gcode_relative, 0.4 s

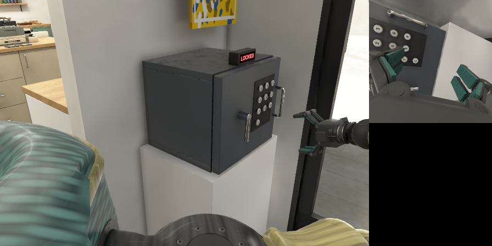R 791 -654 853, 81 48 -34, -29 -17 -94, 112. Camera -121 -211 1300, 92 -3 -40, -4 -100 -2

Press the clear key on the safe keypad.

G91 G1 X1.1 Y3.0 Z1.7 A0.0 B-0.1 C-0.1 S112.0
